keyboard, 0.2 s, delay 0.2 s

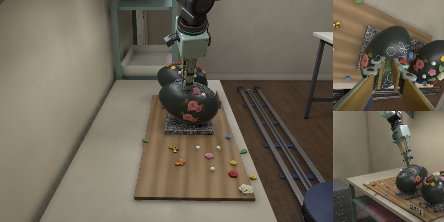R 73 364 1019, -1 89 45, -15 -45 88, 19. Base. Camera 1446, 0 43 90, 100 1 0

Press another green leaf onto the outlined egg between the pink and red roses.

-
